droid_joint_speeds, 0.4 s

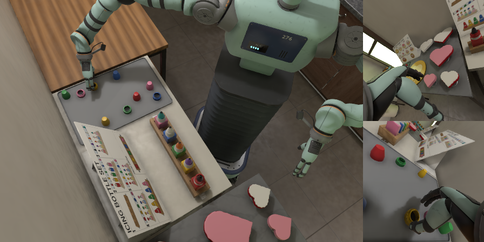R joints 0 89 -60 58 -3 52 50, 224 -671 50, 0 0 -100, 94 35 0, 49, tips 13 9 104, 18 70 105, 4 70 105. L joints 71 78 -80 143 68 -87 117, 374 208 245, 0 0 -100, -100 0 0, 81, tips 13 10 103, 18 -89 104, 3 -90 105. Torso joints 343. Base. Camera 800 -135 1137, -44 -8 -90, -31 95 7

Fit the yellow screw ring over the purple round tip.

[0.08, -0.23, -0.03, -0.30, -0.10, 0.11, -0.06, 0.40, 0.000, 0.000, 0.000, 0.000, 0.000, 0.000, 0.000, 0.000, 0.000, 0.00, 0.00, 0.00, 0.00, 0.00, 0.00, 0.00, 0.00, 0.000, 0.000, 0.000, 0.000, 0.000, 0.000, 0.000, 0.000, 0.000, 0.000, 0.000, 0.000, 0.000]
